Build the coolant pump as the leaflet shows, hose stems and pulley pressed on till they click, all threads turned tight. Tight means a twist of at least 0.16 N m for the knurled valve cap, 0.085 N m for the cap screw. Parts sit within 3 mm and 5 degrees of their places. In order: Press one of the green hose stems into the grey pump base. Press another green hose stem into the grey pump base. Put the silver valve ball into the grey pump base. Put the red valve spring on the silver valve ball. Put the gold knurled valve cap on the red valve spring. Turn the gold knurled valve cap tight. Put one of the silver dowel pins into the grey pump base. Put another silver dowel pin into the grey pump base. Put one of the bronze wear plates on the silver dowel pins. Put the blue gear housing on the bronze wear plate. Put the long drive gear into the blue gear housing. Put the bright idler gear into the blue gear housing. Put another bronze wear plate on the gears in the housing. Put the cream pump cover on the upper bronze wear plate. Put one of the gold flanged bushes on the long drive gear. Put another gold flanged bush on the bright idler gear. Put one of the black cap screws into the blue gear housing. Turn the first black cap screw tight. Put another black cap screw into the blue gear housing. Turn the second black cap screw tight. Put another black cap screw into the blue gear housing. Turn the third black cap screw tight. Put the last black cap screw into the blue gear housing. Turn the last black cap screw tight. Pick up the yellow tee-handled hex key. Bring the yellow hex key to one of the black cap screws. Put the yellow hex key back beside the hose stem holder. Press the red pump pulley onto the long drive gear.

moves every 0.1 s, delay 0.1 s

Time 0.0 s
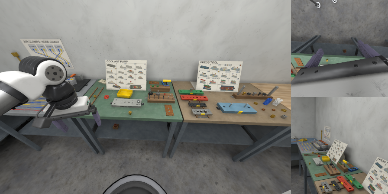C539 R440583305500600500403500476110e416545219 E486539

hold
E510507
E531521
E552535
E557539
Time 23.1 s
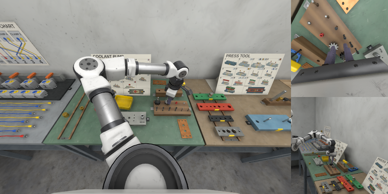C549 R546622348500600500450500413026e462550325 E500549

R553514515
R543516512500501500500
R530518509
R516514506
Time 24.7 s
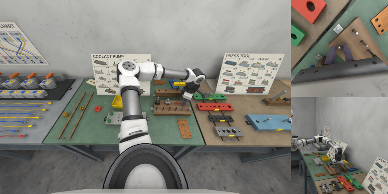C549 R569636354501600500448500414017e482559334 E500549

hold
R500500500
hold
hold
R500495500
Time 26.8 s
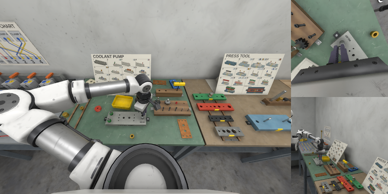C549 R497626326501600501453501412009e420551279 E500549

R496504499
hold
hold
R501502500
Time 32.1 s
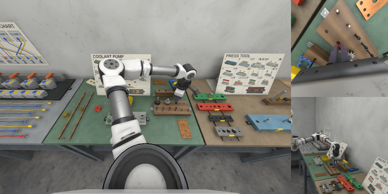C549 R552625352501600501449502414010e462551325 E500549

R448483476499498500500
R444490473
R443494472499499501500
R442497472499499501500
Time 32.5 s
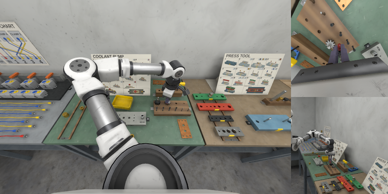C549 R533619343502600501450502413010e446547314 E500549

R442500472500498500500
R445504473
R449508476499499501500
R462511482499499501500
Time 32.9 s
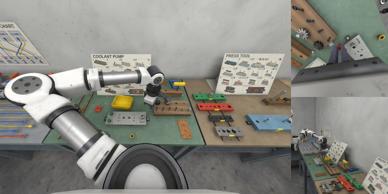C549 R505619330501600501452502412010e423548285 E500549

R475513488
R488509494
R496503498
hold
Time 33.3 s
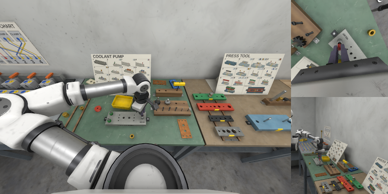C549 R496623326501600501453501412010e419550278 E500549

hold
R500503500
R500507500
R500511500
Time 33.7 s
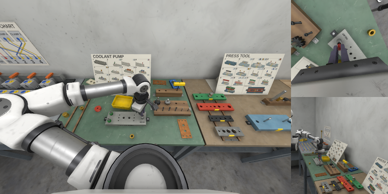C549 R496625326501600501453501412010e419551278 E500549

R500512500
R500510500
R500508500
hold
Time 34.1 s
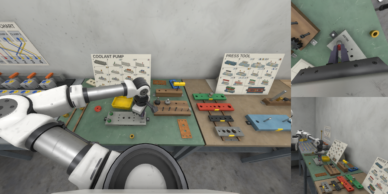C549 R496629326501600501453501412010e419553279 E500549

R500501500
hold
hold
R500501500500500500513
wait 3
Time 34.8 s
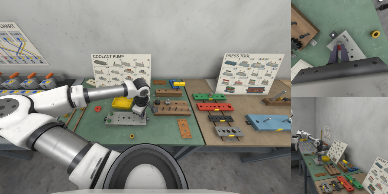C549 R496629326501600501453501412016e419553279 E500549

hold
hold
R500494500
R500485500
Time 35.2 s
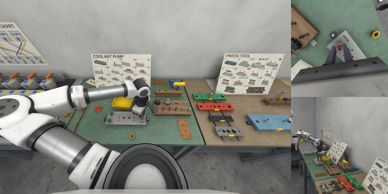C549 R496628326501600501453501412023e419552279 E500549

R489481501500497500523
R470482502500494500500
R452486503500491500500
R441491503500489500500
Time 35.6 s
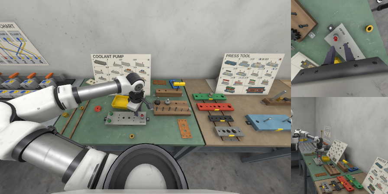C549 R484621327501600501460501408043e416550267 E500549

R436496503499489500500
R434499504499489500500
R434501504500488501500
R434502503500488501500
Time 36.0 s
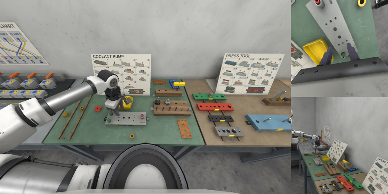C549 R456620329501600500477501403046e413553248 E500549

R435502503500489501500
R435503504500489500500
R434504504500488501500
R434505504500488501500
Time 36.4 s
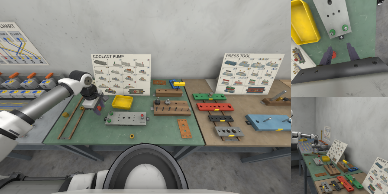C549 R431621330501600500491500400046e413555241 E500549

R435505504500489501500
R435506504500489501500
R435507505501489501500
R435508505501489501500
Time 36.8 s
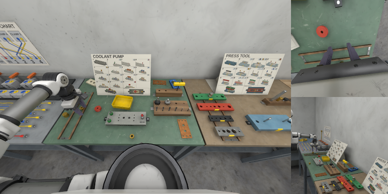C549 R399624332501600501511501401046e412559241 E500549

R437509505500488501500
R440511505500488501500
R450512504500489501500
R464513503500491501500
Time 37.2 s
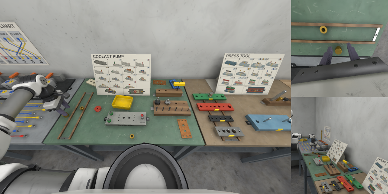C549 R376627333501600501526500403046e411563247 E500549

R479510503500494501500
R491505503
hold
hold
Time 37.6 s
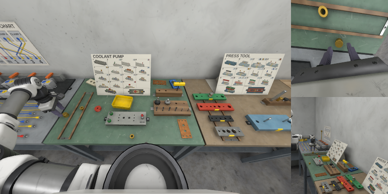C549 R368631334500600500533500406046e411567253 E500549

hold
R501508501
R501516501501500500500
R501518501
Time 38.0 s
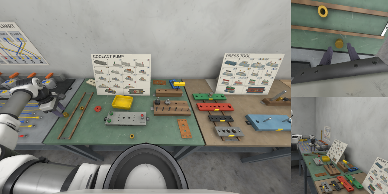C549 R368633334500600501533501406046e411567253 E500549

R501516500
R501513500
R500509500
R499505500
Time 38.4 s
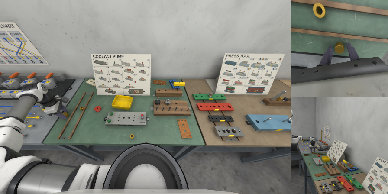C549 R369640334500600501533501406046e410571253 E500549

hold
hold
R500500500500500500460
R500500500500500500460
R500500500500500500460
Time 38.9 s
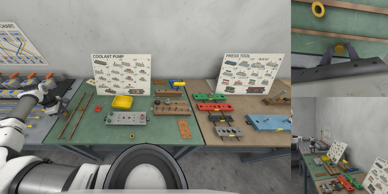C549 R368640334500600501533501406039e410571253 E500549

R500500500500500500461
hold
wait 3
R500496500
R502489500500498500500
